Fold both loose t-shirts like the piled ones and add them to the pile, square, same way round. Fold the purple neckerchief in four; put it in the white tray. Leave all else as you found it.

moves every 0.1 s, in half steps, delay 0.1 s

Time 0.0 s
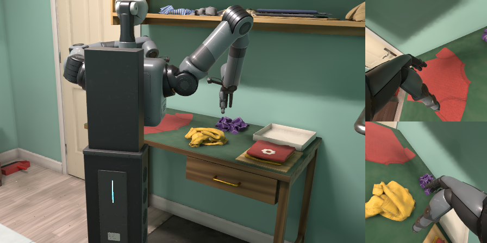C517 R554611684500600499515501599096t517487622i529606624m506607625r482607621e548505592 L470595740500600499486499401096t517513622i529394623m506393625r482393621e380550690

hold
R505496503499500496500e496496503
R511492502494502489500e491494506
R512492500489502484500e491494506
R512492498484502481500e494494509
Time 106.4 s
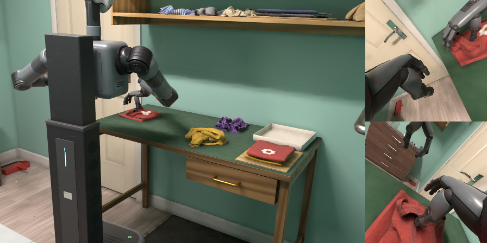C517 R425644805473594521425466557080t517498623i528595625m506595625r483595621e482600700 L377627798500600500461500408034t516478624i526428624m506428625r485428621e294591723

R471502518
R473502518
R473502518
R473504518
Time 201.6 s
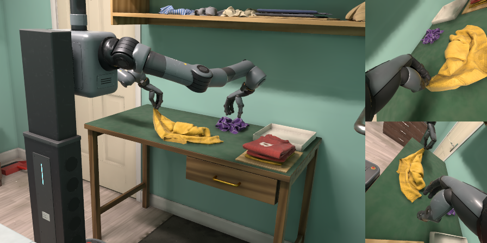C517 R565616676500600500434500575049t517514624i527580625m506580625r484580621e516560605 L467624732500600500411500455000t516452620i524445624m506444624r487449621e363540736

L498500498
hold
hold
hold
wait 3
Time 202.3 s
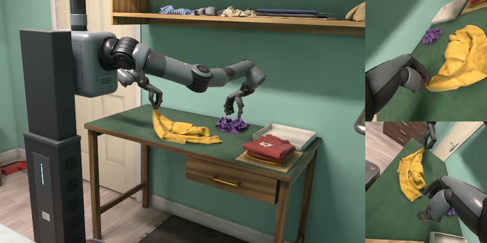C517 R565616676500600500434500575049t517514624i527580625m506580625r484580621e516560605 L467624732500600500411500455000t516452620i524445624m506444624r487449621e362540737

hold
hold
Lr500501500
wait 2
R487500496500498500500 L495502505
R474500491500496500500 L490506510500502500500
R465500487500494498500 L487510515
R461502487500494498500 L487510515500502500500
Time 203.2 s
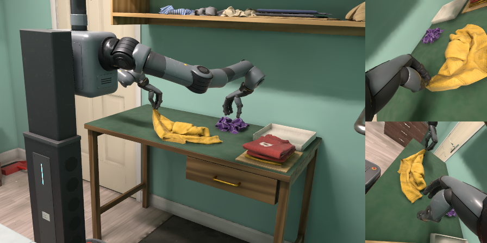C517 R563617676500600500433500574049t517514624i527580625m506580625r484580621e516561602 L466625733500600500410500456000t516452620i524445624m506444624r487449621e362540737

R461502487500494500500 L487508515
R463502487 L487508517500504500500
R465502487500496500500 L487510517e496496501
R463502489500494500500 L487510515e496496501
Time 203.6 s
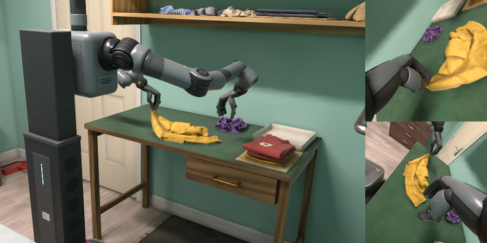C517 R555617673501600500430500571049t517514624i527580625m506580625r484580621e515563593 L464627737500600500410500457000t516452620i524445624m506444624r487449621e359540737

R463500489500494502500e497496476 L487510515502502500500
R463502489500494502500 L487508517502504500500
R463502487500494500500 L487510517500504500500
R461502487500494500500 L487510515
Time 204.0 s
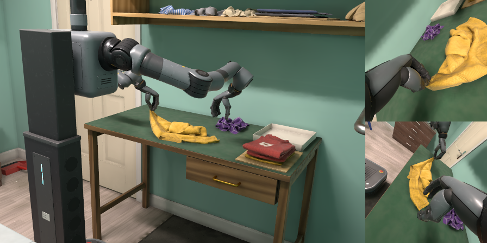C517 R548617671500600500427500568049t517514624i527580625m506580625r484580621e514562587 L462629740500600500409500459000t516452620i524445624m506444624r487449621e358540737

R463502487500496500500 L487510515500502500500
R465502489500496500500 L487510515
R463502489500494500500 L487510515500502500500
R463502487500494500500 L487510515500504500500
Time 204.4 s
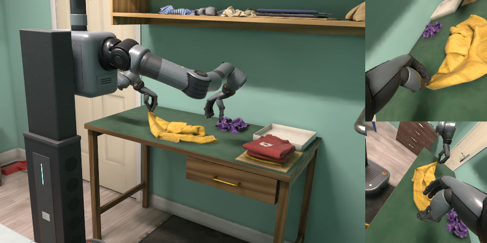C517 R540618668501600500425500566049t517514624i527580625m506580625r484580621e513562581 L459631744500600500408500461000t516452620i524445624m506444624r487449621e357540737

R463502487500496500500 L487508515
R463502489500496500500 L487508515500502500500
R474502491500496500500 L490506510
hold
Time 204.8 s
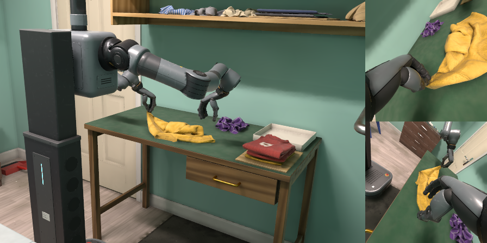C517 R533619666501600500422500563049t517514624i527580625m506580625r484580621e511561576 L457633747500600500407500463000t516452620i524445624m506444624r487449621e355540737

hold
L500500500
hold
hold
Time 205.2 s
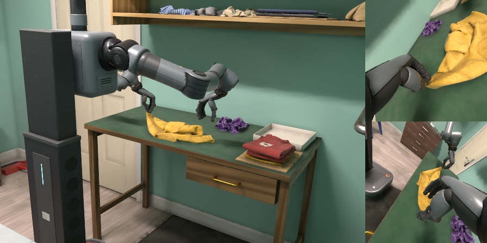C517 R532619666501600500422500562049t517514624i527580625m506580625r484580621e511561576 L457634748500600500407499463000t516452620i524445624m506444624r487449621e355541737

R496498499 B506500500
B518500500
B533500499
B545500497
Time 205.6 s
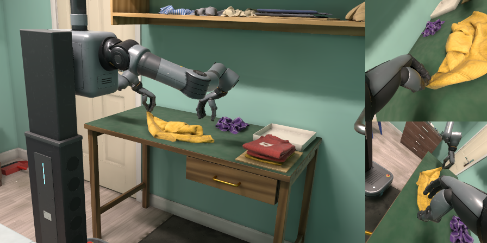C517 R532618667501600501421500562049t517514624i527580625m506580625r484580621e513561579 L457633749500600500407500462000t516452620i524445624m506444624r487449621e357541739

R505506513 B553500497
B557500497
B555500497
B549499498
